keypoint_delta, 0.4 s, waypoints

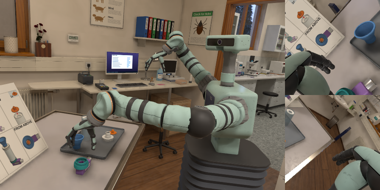R 86 149 1210, 0 100 0, -100 0 8, 81, tips 13 -10 103, 18 89 104, 3 90 105. L -182 380 702, 1 100 0, 99 -1 -17, 66, tips 13 1 104, 18 -78 105, 4 -79 106. Base. Camera 471, 2 24 97, 100 -9 0

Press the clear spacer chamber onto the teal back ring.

R499500501501501500501501500 L472455655502501499493499500t500500500i500500500m500500500 B500500500
